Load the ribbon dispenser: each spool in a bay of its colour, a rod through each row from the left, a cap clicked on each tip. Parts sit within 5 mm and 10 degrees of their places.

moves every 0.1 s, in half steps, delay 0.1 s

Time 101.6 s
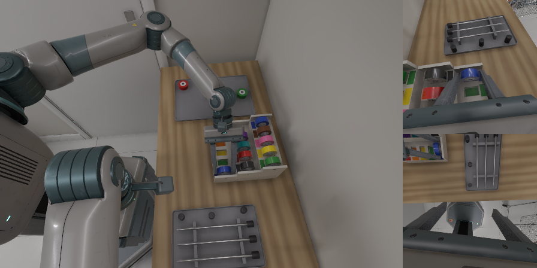C562 R463628267500600500489500401128e464573183 L516677304504576436400500493055e456605408

L498472502
L499428506e501464506
L501386516507504496500e500438510
L504362528516510490500e504414507
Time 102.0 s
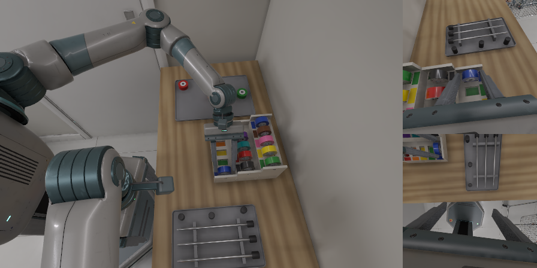C562 R463628267500600500489500401128e464573183 L516669306505577436400500493055e455600410

L507362542528518486500
L512372557535522481500
L515390571539524480500
L519410584540526477500
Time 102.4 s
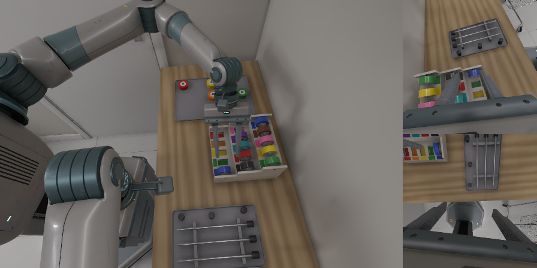C562 R463628266500600500489500401128e464573183 L518649314506586449401510505055e455587411

L521432594542526477505
L525450603542526477500e494450501
L529470610542526477500e489458506
L530486616542526477500
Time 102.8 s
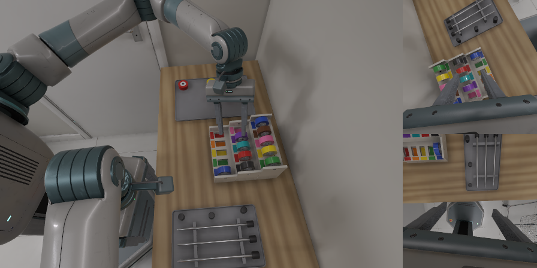C562 R463628267500600500489500401128e464573183 L522639329512594468404520522060e454578412

L531504622542526477500
L532518626542524477500
L533530630542524477500
L535540632542524477500e476510523
